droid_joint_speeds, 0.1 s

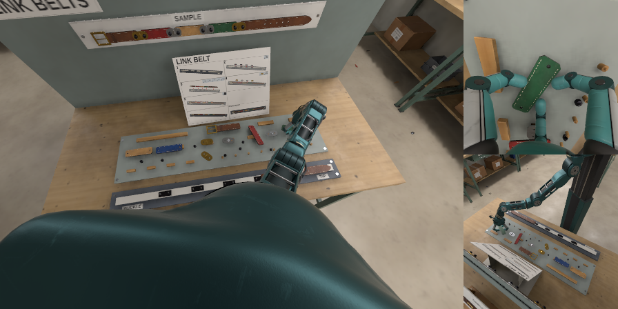R joints 13 43 50 14 -55 158, 662 -112 -1, 1 0 -100, -100 -8 -1, 43, tips 0 -33 137, 24 14 136, -24 14 136. Torso joints 695. Base. Head 19 62. Camera 89 21 713, 44 15 -89, 33 -95 0

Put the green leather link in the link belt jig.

[0.00, 0.00, 0.00, 0.00, 0.00, 0.00, 0.81, 0.000, 0.000, 0.000, 0.000, 0.000, 0.000, 0.000, 0.000, 0.000, 0.000, 0.000, 0.000, 0.00, 0.00, 0.00]
